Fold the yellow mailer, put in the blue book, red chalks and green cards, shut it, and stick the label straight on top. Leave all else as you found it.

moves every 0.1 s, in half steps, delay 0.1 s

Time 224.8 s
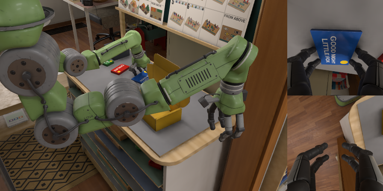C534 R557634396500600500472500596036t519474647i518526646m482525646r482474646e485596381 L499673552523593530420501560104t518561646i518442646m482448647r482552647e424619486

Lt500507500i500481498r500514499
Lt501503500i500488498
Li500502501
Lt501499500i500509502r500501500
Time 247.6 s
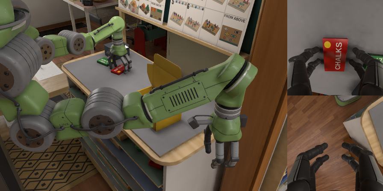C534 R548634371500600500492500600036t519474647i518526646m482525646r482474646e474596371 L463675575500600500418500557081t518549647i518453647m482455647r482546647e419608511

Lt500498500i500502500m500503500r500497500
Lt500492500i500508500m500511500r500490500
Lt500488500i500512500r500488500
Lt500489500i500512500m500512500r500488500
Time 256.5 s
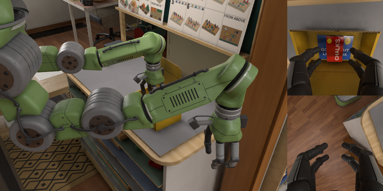C534 R548634370500600500492500600036t519474647i518526646m482525646r482474646e474595371 L506656478501600500446500584075t518545646i518454647m482454647r482546647e428603468

L425474599
L416490609
L416496611
L418498612
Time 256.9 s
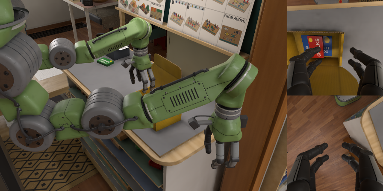C534 R548634370500600500492500600036t519474647i518526646m482525646r482474646e474595371 L491651498501600500446501584075t518546646i518454647m482454647r482546647e417603473

L420500612
L423500615501496502500
L429500617501494502500
L434500620502492501500
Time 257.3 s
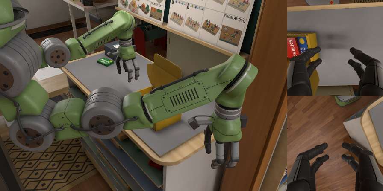C534 R548634370500600500492500600036t519474647i518526646m482525646r482474646e474595371 L475651521501600499445501583075t518546646i518454647m482454647r482546647e411604480

L439500624502488501500
L443500625502486501500
L445500626502486501500
L445500626502486501500
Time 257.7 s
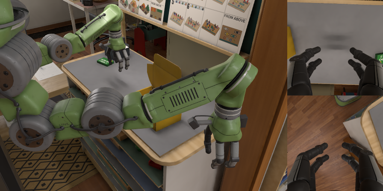C534 R548634370500600500492500600036t519474647i518526646m482525646r482474646e474596371 L462651546500600499438501579075t518546646i518454647m482454647r482546647e412603492

L444500628502486501500
L445500626504486501500
L445500626504486499500
L445500626504486499500
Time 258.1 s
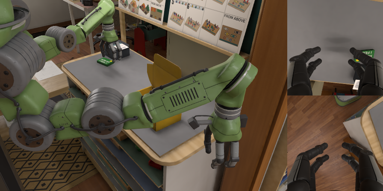C534 R548634371500600500492500600036t519474647i518526646m482525646r482474646e474596371 L451651572500600499431501572075t518546646i518454647m482454647r482546647e412599509

L445500626502484501500
L452504609502486501500
L464510581504490499500
L478512546
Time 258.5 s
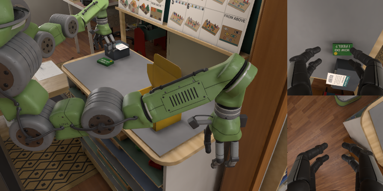C534 R548634371500600500492500600036t519474647i518526646m482525646r482474646e474596371 L440652595500600498424501565076t518546646i518454647m482454647r482546647e411591526

L489504518
hold
L499498498
hold
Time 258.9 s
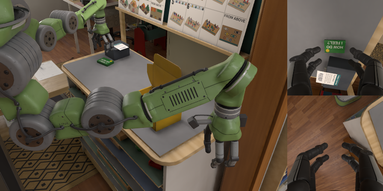C534 R547634371500600500492500600036t519474647i518526646m482525646r482474646e474596371 L438653600500600500423500564075t518546646i518454647m482454647r482546647e411591527

L500506500t500505500i500495500m500495500r500505500
L500518500t500511500i500489500m500489500r500511500
L499532498t500515500i500485500m500484500r500515500
L499546498t500515500i500485500m500485500r500514500
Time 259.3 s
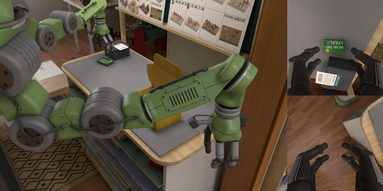C534 R548634371500600500492500600036t519474647i518526646m482525646r482474646e474596371 L438656600500600500423500564091t518554646i518447647m482447647r482553647e411593528

L499552498r500509500
L498550499
L499546498t500501500
L499542498
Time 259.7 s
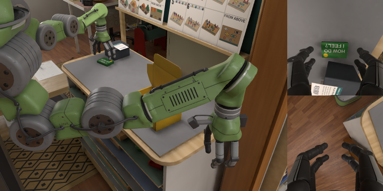C534 R548634371500600500492500600036t519474647i518526646m482525646r482474646e474596371 L438667600500600499423500564115t518566647i518435647m482435647r482564647e411596528

L499534498t500499500
L499526498
L499516498
hold
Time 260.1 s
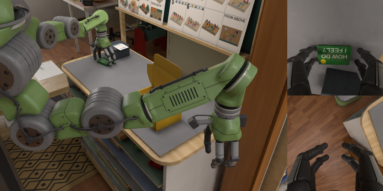C534 R548634371500600500492500600036t519474647i518526646m482525646r482474646e474596371 L438675600500600500423500564114t518565646i518435647m482435647r482565647e411598529

hold
L499498498
hold
Lt500494500i500505499m500504499r500495499
Lt500489500i500510500m500510500r500490500
Lt500489500i500511500m500511500r500489500
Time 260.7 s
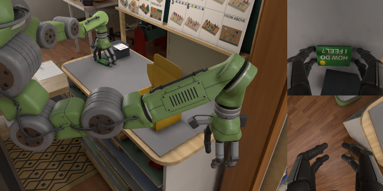C534 R548634371500600500492500600036t519474647i518526646m482525646r482474646e474596371 L438675600500600500423500564107t518561647i518438647m482438647r482561647e411598529

Lt500493500i500512500m500512500r500488500
Lt500495500i500512500m500511500r500488500
Lt500496500i500511500m500511500r500489500
Lt500504500i500504500m500504500r500496500
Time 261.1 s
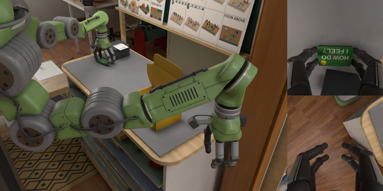C534 R548634371500600500492500600036t519474647i518526646m482525646r482474646e474596371 L438675600500600500423500564087t518552647i518449646m482449647r482551646e411598529

Lt500497501i500513500m500513500r500485500
Lt500489501i500522499m500522499r500476499
Lt500486501i500526498m500526498r500472498
Lt500487500r500471498
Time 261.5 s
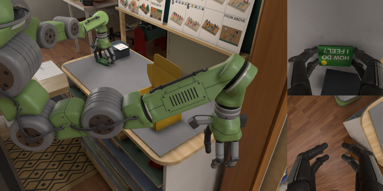C534 R548634371500600500492500600036t519474647i518526646m482525646r482474646e474596371 L438675600500600500423500564085t518552647i518451647m482451647r482551646e411598529

hold
hold
Lr500472498
Lm500525498
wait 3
L499494498
L499482498
L499464498
L499450498
L499442496
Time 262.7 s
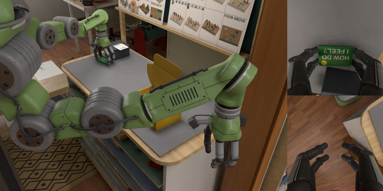C534 R548634371500600500492500600036t519474647i518526646m482525646r482474646e474595371 L438670600500600500423500564085t518552647i518451647m482451647r482551646e411597528

L499438498
L499452498
hold
L499494498
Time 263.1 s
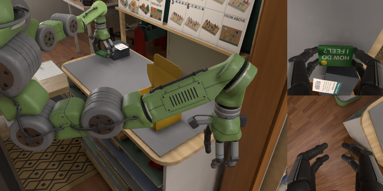C534 R548634371500600500492500600036t519474647i518526646m482525646r482474646e474596371 L438660600500600500423500564085t518552647i518451647m482451647r482551646e411594528

hold
hold
hold
L499496496
L500496494
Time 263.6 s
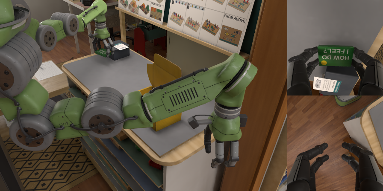C534 R548634371500600500492500600036t519474647i518526646m482525646r482474646e474596371 L438660600500600500423500564085t518552647i518451647m482451647r482551646e411593528

hold
hold
hold
L499476496
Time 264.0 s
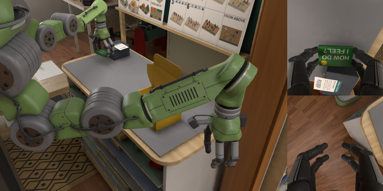C534 R548634371500600500492500600036t519474647i518526646m482525646r482474646e474596371 L438660600500600500423500564085t518552647i518451647m482451647r482551646e411594527

L501454490500502500500
L514448460500504500500
L526460426500508500500
L534476406500510500500
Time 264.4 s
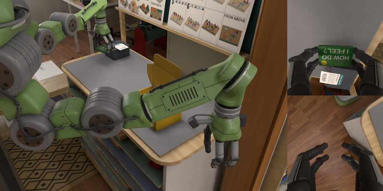C534 R547634371500600500492500600036t519474647i518526646m482525646r482474646e474596371 L441651593500600501425500566085t518552647i518451647m482451647r482551646e411594521

L536488398498512499500
L538496397498512501500
L538500397498512501500
L538500398498512501500
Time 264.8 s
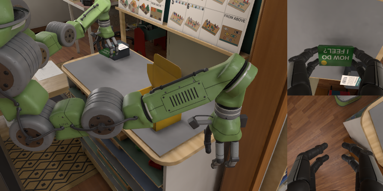C534 R548634371500600500492500600036t519474647i518526646m482525646r482474646e474595371 L450650572500600501431499572085t518552647i518451647m482451647r482551646e411599505

L538500398496512501500
L538500397496512499500
L538500397498510499500
L538498397498510499500
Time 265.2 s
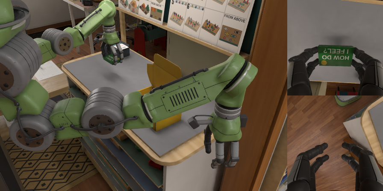C534 R548634371500600500492500600036t519474647i518526646m482525646r482474646e474595371 L458650551500600501437499578085t518552647i518451647m482451647r482551646e410601491

L538498397498512501500
L538500398498512501500
L540500399498510499500
L543500400496508499500
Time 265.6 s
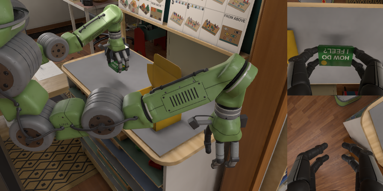C534 R548634370500600500492500600036t519474647i518526646m482525646r482474646e474595371 L467649530500600501443499582085t518552647i518451647m482451647r482551646e409601480

L549502404496508499500
L556504408
L559504411
L563502412
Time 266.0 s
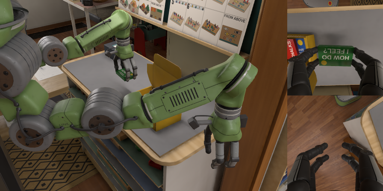C534 R548634370500600500492500600036t519474647i518526646m482525646r482474646e474596371 L479650511500600501446500584085t518552647i518451647m482451647r482551646e412602475

L562502414
L562502414
L562502414
L562502414
